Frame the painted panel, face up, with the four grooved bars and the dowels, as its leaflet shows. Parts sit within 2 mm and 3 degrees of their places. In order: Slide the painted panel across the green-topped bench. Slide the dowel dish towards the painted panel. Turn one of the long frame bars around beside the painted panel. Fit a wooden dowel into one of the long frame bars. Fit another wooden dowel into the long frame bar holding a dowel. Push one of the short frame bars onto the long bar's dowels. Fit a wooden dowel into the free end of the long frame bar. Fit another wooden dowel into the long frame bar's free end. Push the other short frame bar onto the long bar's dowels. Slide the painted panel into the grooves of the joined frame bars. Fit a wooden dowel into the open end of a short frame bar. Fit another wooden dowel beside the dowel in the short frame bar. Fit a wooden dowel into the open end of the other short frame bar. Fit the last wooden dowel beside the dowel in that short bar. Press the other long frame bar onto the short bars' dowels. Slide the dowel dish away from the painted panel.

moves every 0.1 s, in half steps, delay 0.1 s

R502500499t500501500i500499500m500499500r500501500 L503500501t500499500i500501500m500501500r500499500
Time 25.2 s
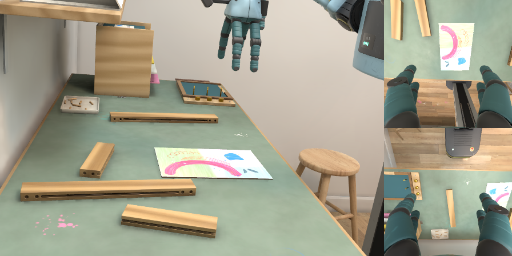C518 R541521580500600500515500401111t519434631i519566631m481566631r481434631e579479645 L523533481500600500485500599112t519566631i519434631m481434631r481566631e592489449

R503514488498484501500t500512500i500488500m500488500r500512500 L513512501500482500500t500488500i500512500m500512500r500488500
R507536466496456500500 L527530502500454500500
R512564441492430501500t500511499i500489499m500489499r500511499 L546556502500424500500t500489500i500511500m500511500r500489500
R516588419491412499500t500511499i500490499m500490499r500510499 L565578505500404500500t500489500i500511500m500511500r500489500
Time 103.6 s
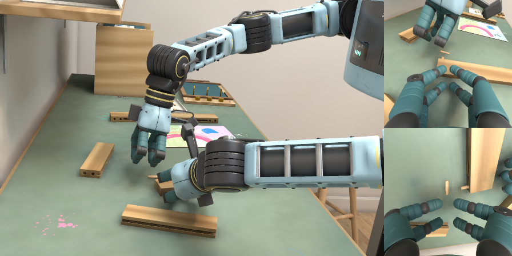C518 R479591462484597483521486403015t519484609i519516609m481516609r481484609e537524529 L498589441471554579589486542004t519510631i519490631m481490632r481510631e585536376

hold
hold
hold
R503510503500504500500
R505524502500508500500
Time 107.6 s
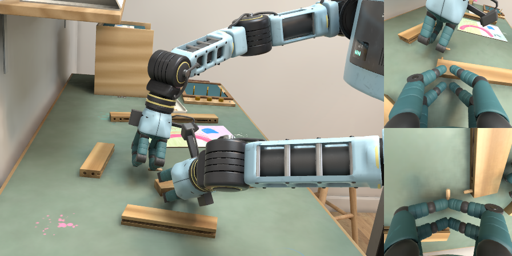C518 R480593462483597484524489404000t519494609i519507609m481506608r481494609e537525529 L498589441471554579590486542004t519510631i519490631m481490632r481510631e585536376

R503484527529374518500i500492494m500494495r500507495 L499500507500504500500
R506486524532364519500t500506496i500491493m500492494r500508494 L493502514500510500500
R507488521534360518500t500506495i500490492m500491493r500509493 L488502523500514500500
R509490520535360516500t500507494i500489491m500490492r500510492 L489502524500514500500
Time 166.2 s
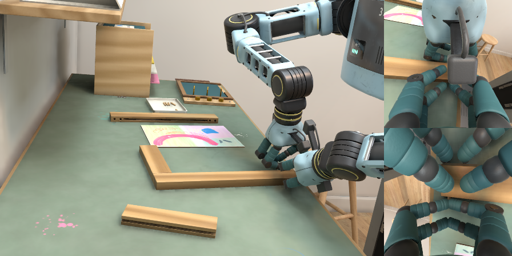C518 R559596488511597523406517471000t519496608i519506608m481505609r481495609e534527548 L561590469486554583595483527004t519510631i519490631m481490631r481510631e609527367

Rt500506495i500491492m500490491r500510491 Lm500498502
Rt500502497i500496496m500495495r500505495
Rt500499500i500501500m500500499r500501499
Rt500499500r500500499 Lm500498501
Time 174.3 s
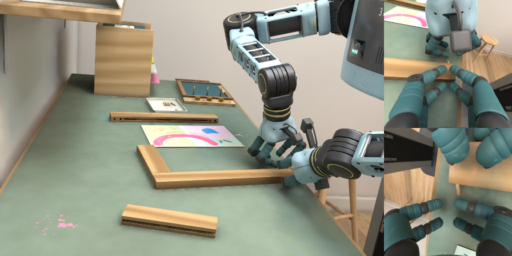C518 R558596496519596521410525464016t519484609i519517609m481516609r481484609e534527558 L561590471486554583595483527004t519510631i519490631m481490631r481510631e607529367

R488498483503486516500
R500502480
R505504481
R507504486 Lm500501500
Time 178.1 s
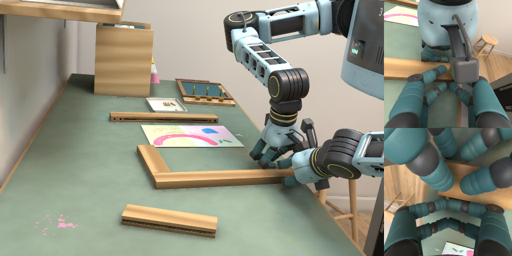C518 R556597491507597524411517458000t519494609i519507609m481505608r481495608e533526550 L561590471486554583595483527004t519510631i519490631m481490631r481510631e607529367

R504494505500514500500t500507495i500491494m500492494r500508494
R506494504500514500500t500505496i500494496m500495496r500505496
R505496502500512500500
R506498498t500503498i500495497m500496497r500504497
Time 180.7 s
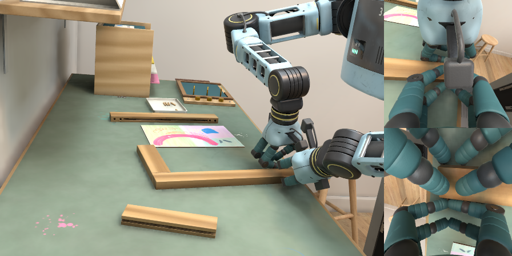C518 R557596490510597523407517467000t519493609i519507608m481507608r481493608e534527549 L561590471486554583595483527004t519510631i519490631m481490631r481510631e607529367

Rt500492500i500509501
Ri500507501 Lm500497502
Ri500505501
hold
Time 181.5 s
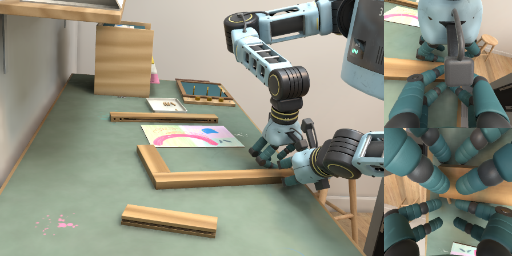C518 R557596490510597523407517467018t519483609i519518609m481517609r481483609e533526550 L561590471486554583595483527004t519510631i519490631m481490631r481510631e607529367

R509502535496504485500
R520506526493506479500
R525508518493508475500
R528510514493510473500
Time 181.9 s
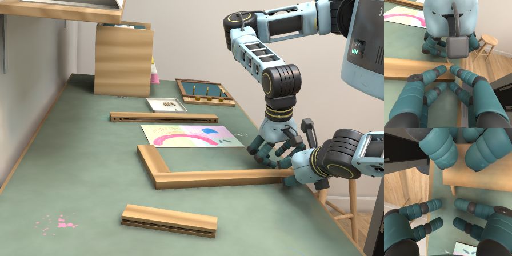C518 R557597496516596521408522468017t519484609i519517609m481516609r481484609e534527557 L561590471486554583595483527004t519510631i519490631m481490631r481510631e607529367

R527508512493510473500
R519506509493506479500
hold
hold
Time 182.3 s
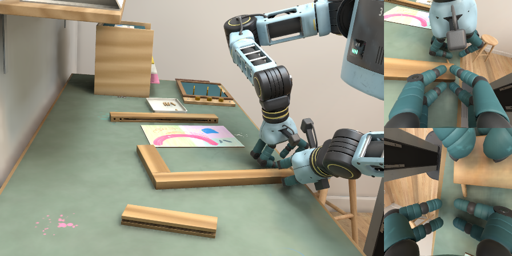C518 R561598497530594516410534472016t519484609i519516609m481516609r481484609e536529562 L561590471486554583595483527004t519510631i519490631m481490631r481510631e607529367

hold
Ri500500501
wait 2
R492498497499494509500
R480496493496486517500 Lm500497500
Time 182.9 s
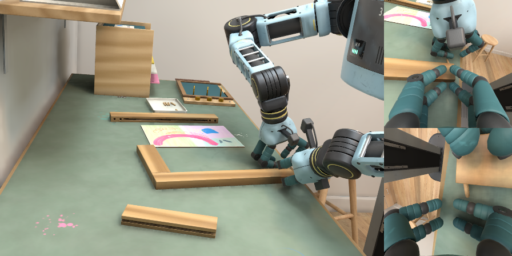C518 R562598497533593516411536471015t519484609i519515608m481516609r481484609e536530563 L561590471486554583595483527004t519510631i519490631m481490631r481510631e607529367

R469494489495478524500i500501501
R466492486493476525500
R471494482495478524500 Lm500497501
R476496480495482519500 L501500502
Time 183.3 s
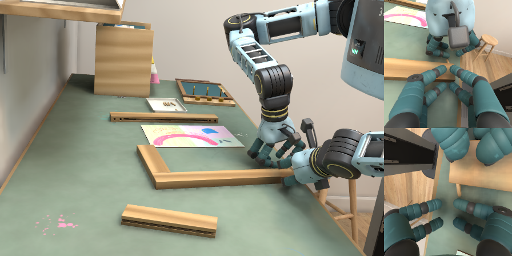C518 R558598496522596516411526463015t519484609i519516609m481516609r481484609e535528561 L561590471486554583595483527004t519510631i519490631m481490631r481510631e607529367

R491500478497486514500
R501502478
R507504482
R507504486
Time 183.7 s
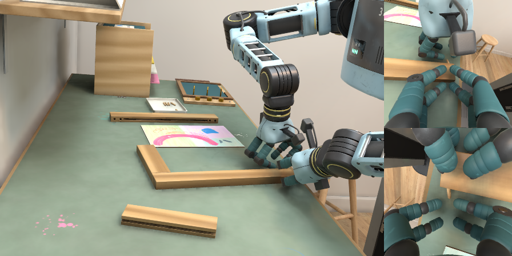C518 R555597492512598516413518455016t519484609i519516609m481516609r481484609e534526557 L561590471486554583595483527004t519510631i519490631m481490631r481510631e607529367

R506504493
Lm500498502
hold
hold
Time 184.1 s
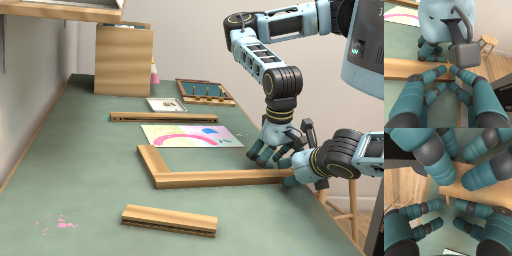C518 R555598491511598516413517454015t519484609i519516609m481516609r481484609e534527555 L561590471486554583595483527004t519510631i519490631m481490631r481510631e607529367

hold
R503500501500500500500t500505500i500495500m500495500r500505500
hold
Rt500505500i500495500m500495500r500505500 Lm500497501
Rt500505500i500495500m500495500r500505500
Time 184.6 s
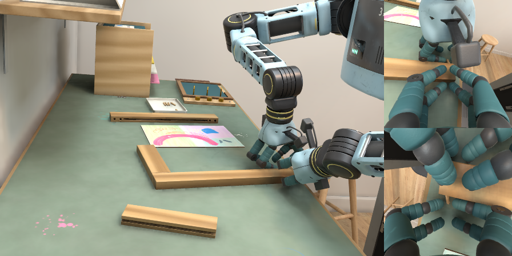C518 R555598491511598515412517455009t519487609i519513609m481513609r481487609e534527555 L561590471486554583595483527004t519510631i519490631m481490631r481510631e607529367

Rt500505500i500495500m500495500r500505500
Rt500505500i500495500m500495500r500505500
Rt500504500i500495500m500495500r500505500
Rt500502499i500497498m500497498r500503498
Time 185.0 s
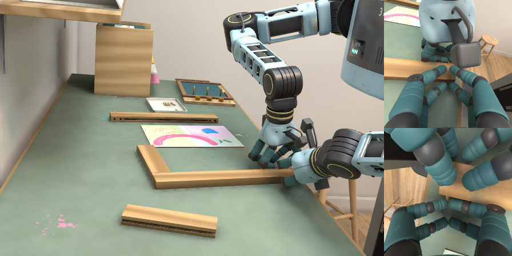C518 R556598491511598515412517455000t519493609i519508609m481507609r481493609e534527555 L561590471486554583595483527004t519510631i519490631m481490631r481510631e607529367

Rt500503497i500494496m500494495r500506495
Rt500504497i500494495
Rt500505496i500493495m500493495r500507495
Ri500492495m500493495r500507495
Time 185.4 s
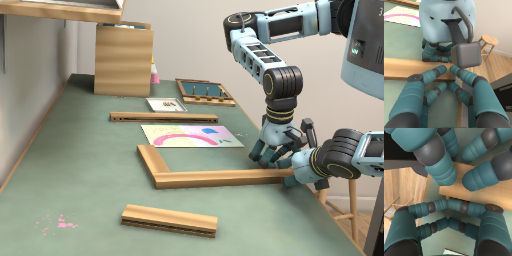C518 R556598491511598515413517455000t519494609i519507609m481506609r481494609e534527555 L561590471486554583595483527004t519510631i519490631m481490631r481510631e607529367

Rt500506496i500492494m500492495r500508495
R501500502i500491493m500492494r500508494
R497500508 Lm500497500
R495500513t500507495i500490493m500491493r500509493
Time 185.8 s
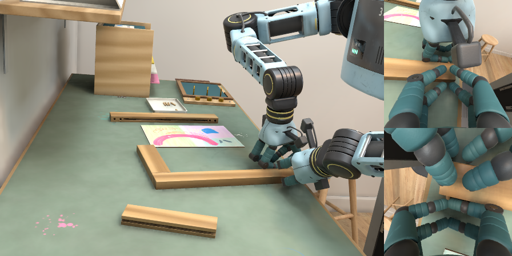C518 R556598491511598515413517455000t519494609i519507609m481506609r481495609e534527555 L561590471486554583595483527004t519510631i519490631m481490631r481510631e607529367

R493498518
R493500518t500504497i500494496m500494496r500506496 Lm500497501
R494502518i500493495
R499504513505508502500t500504497
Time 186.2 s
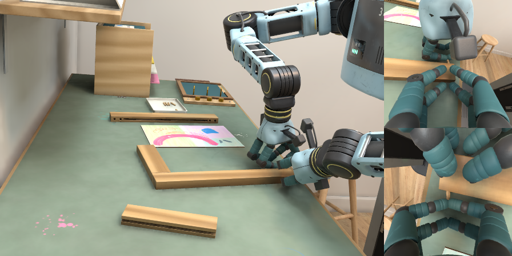C518 R555598493511598515413517455000t519494609i519507610m481505609r481495609e534526557 L561590471486554583595483527004t519510631i519490631m481490631r481510631e607529367

R506500515516524506500
R510498513521532508500
R510498509517526508500 Lm500498501
R507500506
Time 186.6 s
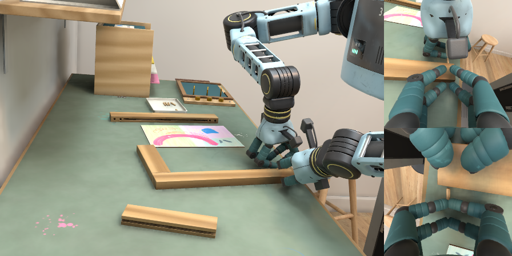C518 R555598495511597520409518464000t519494609i519507610m481506609r481495609e534526556 L561590471486554583595483527004t519510631i519490631m481489631r481510631e607529367

hold
Rt500505496i500491493m500492494r500508494
Rt500506495i500490492m500491493r500509493 Lm500498502
Rt500507495i500489491m500490492r500510492
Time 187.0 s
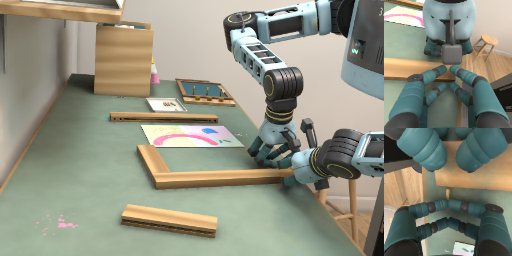C518 R555598495510597523406517470000t519494609i519507609m481506609r481495609e534527555 L561590471486554583595483527004t519510631i519490631m481490631r481510631e607529367

Rt500508494i500488490m500489491r500511491
Ri500486489m500488490r500512490
hold
Rt500508493
R503498501
R504492498
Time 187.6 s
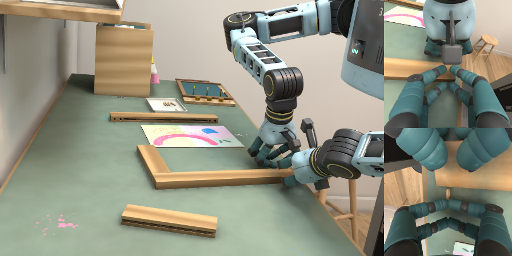C518 R555598495510597523406517470000t519494609i519507609m481505609r481495609e534527555 L561590471486554583595483527004t519510631i519490631m481490632r481510631e607529367

R503488497 Lm500497500
R502488495t500506496i500489491m500491493r500509493
R502494495t500504498i500493494m500495496r500505496
hold
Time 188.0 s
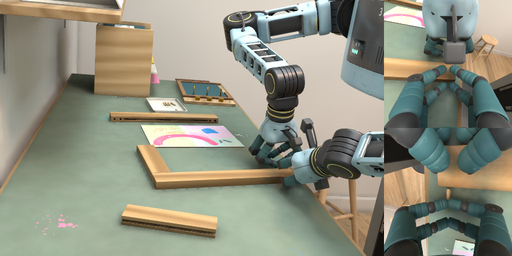C518 R556597495510597523406517470000t519494609i519507610m481505609r481495609e534526554 L561590471486554583595483527004t519510631i519490631m481490631r481510631e607529367

Lm500498501
Rm500494496r500506496
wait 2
R502498499499498498500
R505498496499496498500
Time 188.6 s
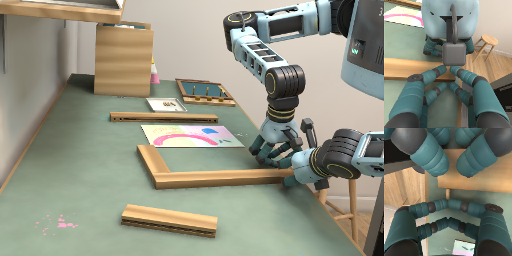C518 R556596494510597523406517470000t519494609i519507610m481506609r481494609e534526554 L561590471486554583595483527004t519510631i519490631m481490631r481510631e607529367

R505498491
R506498489
R507500486
R507500486
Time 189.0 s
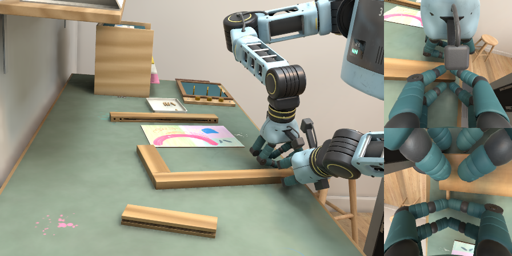C518 R556596493510597523407518468000t519494609i519507610m481506609r481494609e534526553 L561590471486554583595483527004t519510631i519490631m481490631r481510631e607529367

hold
Ri500492493m500493495r500507495
Rt500505496i500491492m500492494r500508494
Rt500506495i500490491m500491493r500509493
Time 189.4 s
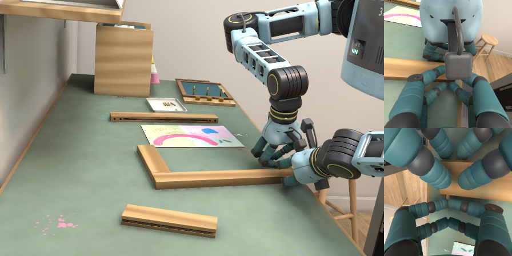C518 R557596491510597523407518468000t519494609i519507610m481506609r481495609e534527551 L561590471486554583595483527004t519510631i519490631m481490631r481510631e607529367

Rt500507495i500489490m500490492r500510492 Lm500498502
Rt500508494i500487489m500489491r500511491
Ri500486488m500488490r500512490
hold
Lm500498501
hold
Rt500506495i500489491m500491493r500509493
Rt500502499i500496498m500497498r500503498
Rt500499500i500501500m500501500r500499500
Rt500497500i500504500m500503500r500497500
Rt500494500i500506500m500505500r500495500 Lm500497501
Rt500491500i500509500m500509500r500491500
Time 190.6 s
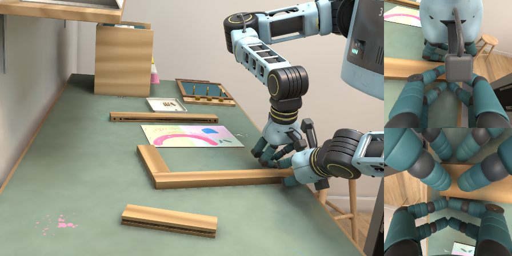C518 R557596491510597523407518468000t519493609i519508610m481507609r481493609e534527551 L561590471486554583595483527004t519510631i519490631m481490631r481510631e607529367

hold
hold
hold
Lm500497500
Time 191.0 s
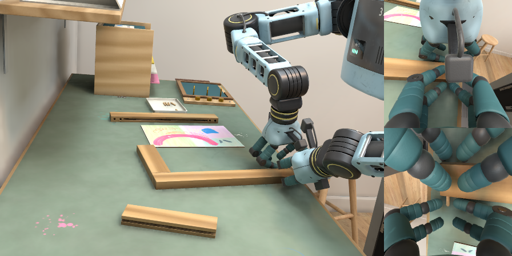C518 R557596491510597523407518468016t519484609i519516610m481516609r481484609e534527551 L561590471486554583595483527004t519510631i519490631m481490631r481510631e607529367

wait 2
R502498504
R496498517
R494498531 Lm500498501
R498500536497502493500
R507504532496504485500
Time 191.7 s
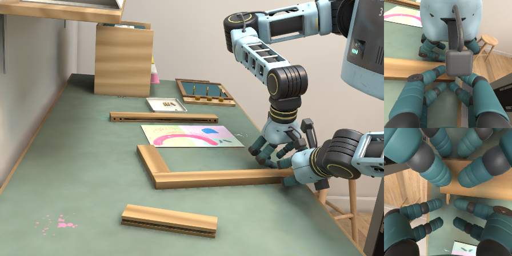C518 R557596492510597523407518468016t519484609i519516610m481516609r481484609e534526552 L561590471486554583595483527004t519510631i519490631m481490631r481510631e607529368

R517506525495506478500
R523508518493506475500
R528510514493508473500 Lm500498502
R527510512493508473500
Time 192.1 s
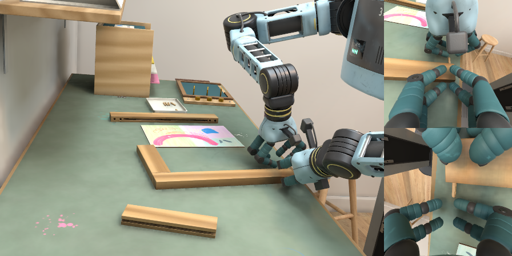C518 R558597496518596521408524470016t519484609i519516610m481516609r481484609e535527559 L561590471486554583595483527004t519510631i519490631m481490631r481510631e607529367

R519506509493506479500
R511504506
hold
hold
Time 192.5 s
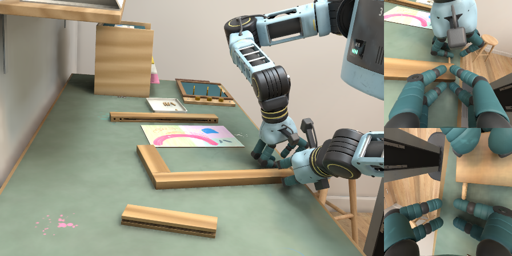C518 R562598498532593516411536472015t519484609i519516609m481516609r481484609e536530563 L561590471486554583595483527004t519510631i519490631m481490632r481510631e607529367

hold
R503500503
R504500505
R504500500 L501500506m500498500
R506500493
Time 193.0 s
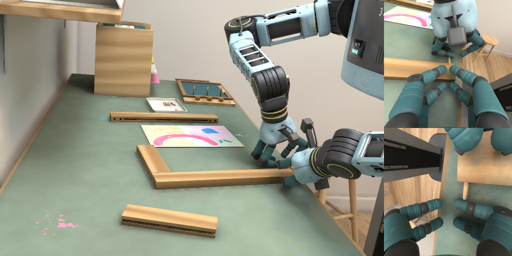C518 R562598498533593515411536472015t519484609i519516609m481516609r481484609e536530564 L561590471486554583595483527004t519510631i519490631m481490632r481510631e607529367

R507500486 L499502509
R508500483 L499500509
R507500482 L498500512m500497501
R508500479 L499500513
